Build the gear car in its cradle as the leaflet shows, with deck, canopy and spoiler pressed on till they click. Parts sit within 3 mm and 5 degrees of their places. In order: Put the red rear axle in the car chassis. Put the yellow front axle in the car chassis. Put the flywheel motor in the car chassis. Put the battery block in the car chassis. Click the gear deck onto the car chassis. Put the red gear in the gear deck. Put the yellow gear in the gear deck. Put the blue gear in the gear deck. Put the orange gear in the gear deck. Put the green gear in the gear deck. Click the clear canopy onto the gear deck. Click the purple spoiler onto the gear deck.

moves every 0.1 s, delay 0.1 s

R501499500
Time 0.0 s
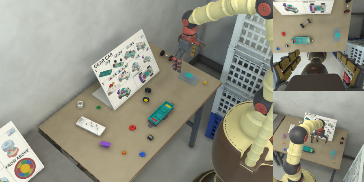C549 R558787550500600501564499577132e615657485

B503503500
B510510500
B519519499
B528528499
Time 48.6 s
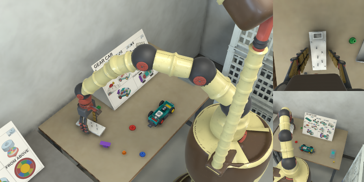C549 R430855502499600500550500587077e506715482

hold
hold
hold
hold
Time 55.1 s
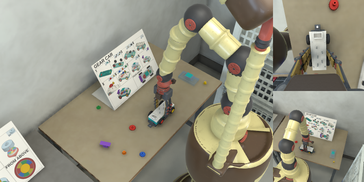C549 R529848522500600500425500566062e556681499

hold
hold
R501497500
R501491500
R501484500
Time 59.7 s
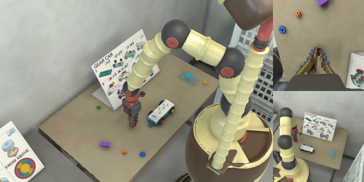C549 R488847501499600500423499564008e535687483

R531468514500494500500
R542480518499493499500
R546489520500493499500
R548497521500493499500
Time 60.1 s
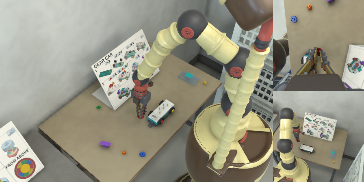C549 R501836506499600500418499557008e548677483

R547499521500494499500
R545501519500494499500
R540503517501495499500
R529506511501496499500
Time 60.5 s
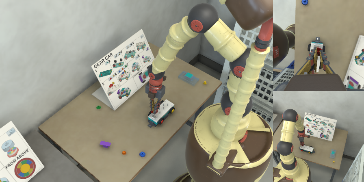C549 R520836514499600499413500549008e558673488

R516507506
R506505503
hold
hold
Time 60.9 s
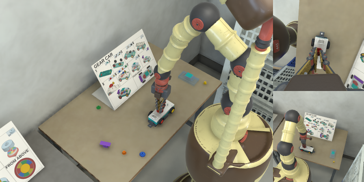C549 R525839517500600500412500547008e559674491

hold
hold
R502499500
hold
R502500500
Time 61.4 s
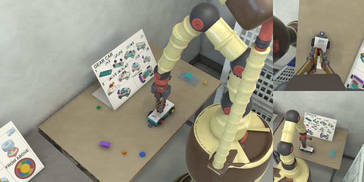C549 R526839517500600500412500547008e559674491

R502499500
hold
hold
R501501501
R501504501
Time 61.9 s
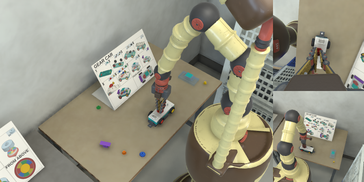C549 R526839517500600500412500547008e559674491

R501506501
R502506500
R502506500
R502506501
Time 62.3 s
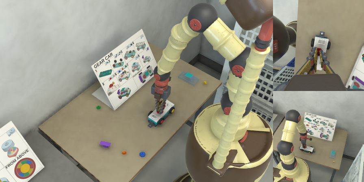C549 R526841517500600500412500547008e558676492

R501506501
R502505501
R502503501
hold
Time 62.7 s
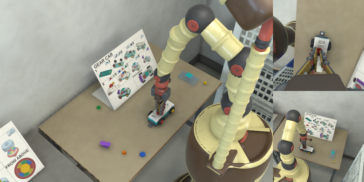C549 R526844517500600500412500547008e556678494

hold
R502499501500500500510
R502499501500500500509
hold
hold
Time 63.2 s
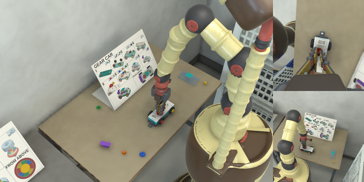C549 R526844517500600499412500547008e556678494

hold
R501499500
R501497500
R501487500
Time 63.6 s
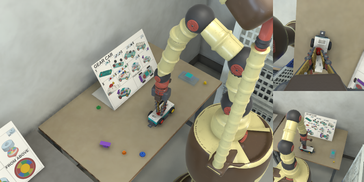C549 R526844517500600500412500547017e556678494

R503477502500501500515
R514476512500506500500
R527484523500513500500
R537493532500517500500
